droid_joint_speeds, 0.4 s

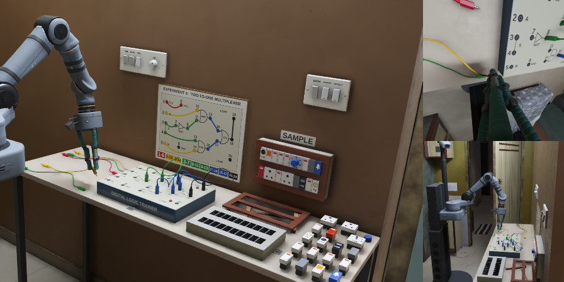R joints -38 42 40 115 -39 37 -28, 501 -4 87, -8 -25 -96, 65 -74 14, 15. Torso joints 773. Base. Camera -688 -1132 682, 84 46 -28, 49 -87 7

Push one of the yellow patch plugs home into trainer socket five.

[0.54, -0.04, -0.50, 0.42, 1.36, -0.30, -1.61, 1.00, 0.000, 0.000, 0.000, 0.000]
